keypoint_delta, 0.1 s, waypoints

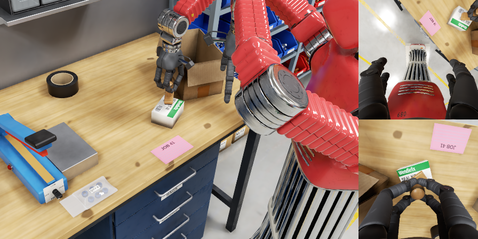R 22 790 1135, 0 100 0, -60 -1 -80, 0, tips 19 -8 145, 18 5 144, -18 5 144, -18 -7 145. L 186 596 898, 0 100 0, 1 0 100, 126, tips 18 74 147, 18 -74 147, -18 -74 147, -18 74 147. Camera 928, 5 63 77, 100 -7 0

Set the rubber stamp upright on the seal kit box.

R503507506501500500501500500t500505498i500491496m500492496r500509496 L500500500500500500500500500
